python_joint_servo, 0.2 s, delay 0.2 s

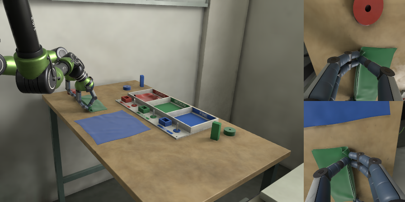R joints -55 10 82 -34 -73 -116, 401 139 25, -2 0 -100, -100 8 2, 0, tips 0 -18 142, 12 -4 143, -12 -5 143. L joints 23 -14 108 19 -60 148, 415 330 24, -2 1 -100, 100 -8 -2, 0, tips 0 16 142, 12 4 143, -12 5 143. Torso joints 696. Base. Camera -40 -990 513, 56 75 -35, 81 -59 4
right.servo_j([-0.962, 0.171, 1.438, -0.598, -1.279, -2.025])
right.gripper.move(0.000)
right.move_thumb(0.000, -0.018, 0.142)
right.move_index(0.012, -0.004, 0.143)
right.move_middle(-0.012, -0.005, 0.143)
left.servo_j([0.397, -0.241, 1.878, 0.334, -1.042, 2.582])
left.gripper.move(0.000)
left.move_thumb(0.000, 0.016, 0.142)
left.move_index(0.012, 0.004, 0.143)
left.move_middle(-0.012, 0.005, 0.143)
torso.move(0.696)
base.move(0.000, 0.000, 0.000)

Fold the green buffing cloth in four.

right.servo_j([-0.970, 0.160, 1.503, -0.592, -1.329, -2.049])
right.gripper.move(0.015)
right.move_thumb(0.000, -0.022, 0.146)
right.move_index(0.012, 0.017, 0.146)
right.move_middle(-0.012, 0.020, 0.147)
left.servo_j([0.403, -0.253, 1.928, 0.331, -1.079, 2.590])
left.gripper.move(0.030)
left.move_thumb(0.000, 0.030, 0.145)
left.move_index(0.012, -0.024, 0.146)
left.move_middle(-0.012, -0.029, 0.147)
